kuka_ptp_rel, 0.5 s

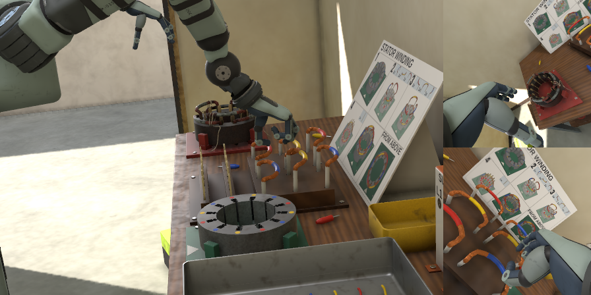R joints 126 33 23 113 36 25 -3, 518 -279 128, 0 2 -100, 95 -32 -1, 14, tips 14 20 91, 14 57 92, 5 37 63, -9 34 56. L joints 169 -13 -20 139 -23 4 -6, 425 232 298, 1 0 -100, -100 0 -1, 81, tips 13 10 103, 18 -89 104, 3 -89 105, -11 -90 102. Torso joints 782. Base. Camera -48 -1507 574, 32 89 -31, 92 -37 -10

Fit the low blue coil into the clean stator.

R: PTP_REL {A1 -2.05, A2 -0.19, A3 -0.35, A4 -0.84, A5 -1.35, A6 1.27, A7 -0.39}
R: GRIP(8.1)
R: SET_thumb({thumb_x -0.1, thumb_y 6.9, thumb_z -1.9})
R: SET_index({index_x 0.8, index_y -4.5, index_z -1.9})
R: SET_middle({middle_x 0.1, middle_y 0.1, middle_z -1.8})
R: SET_ring({ring_x 0.0, ring_y 0.0, ring_z -1.5})
L: PTP_REL {A1 0.09, A2 -0.10, A3 0.07, A4 0.06, A5 0.01, A6 -0.01, A7 0.08}
